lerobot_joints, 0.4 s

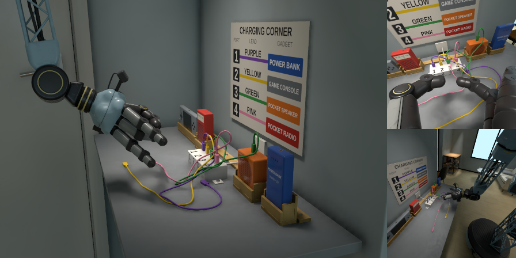R joints -71 60 -19 125 -145 55 -61, 575 440 133, 85 25 -46, 20 -97 -17, 22, tips 0 -25 158, 30 121 160, 0 20 159, -30 121 161. Torso joints 633. Camera 773 -483 393, -11 96 -27, 99 11 -2
{"j1.pos": -71.0, "j2.pos": 60.4, "j3.pos": -18.9, "j4.pos": 125.3, "j5.pos": -145.0, "j6.pos": 55.4, "j7.pos": -61.1, "grip.pos": 14, "thumb_x.pos": 0.0, "thumb_y.pos": -25.1, "thumb_z.pos": 157.6, "index_x.pos": 30.3, "index_y.pos": 121.1, "index_z.pos": 160.2, "middle_x.pos": 0.0, "middle_y.pos": 20.2, "middle_z.pos": 159.3, "ring_x.pos": -30.3, "ring_y.pos": 120.5, "ring_z.pos": 160.7, "t1.pos": 633.3}

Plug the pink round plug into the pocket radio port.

{"j1.pos": -66.2, "j2.pos": 54.7, "j3.pos": -13.2, "j4.pos": 123.6, "j5.pos": -142.4, "j6.pos": 44.9, "j7.pos": -54.2, "grip.pos": 14, "thumb_x.pos": 0.0, "thumb_y.pos": -23.8, "thumb_z.pos": 157.5, "index_x.pos": 30.3, "index_y.pos": 124.7, "index_z.pos": 157.1, "middle_x.pos": 0.0, "middle_y.pos": 21.3, "middle_z.pos": 159.8, "ring_x.pos": -30.3, "ring_y.pos": 125.6, "ring_z.pos": 156.7, "t1.pos": 633.2}
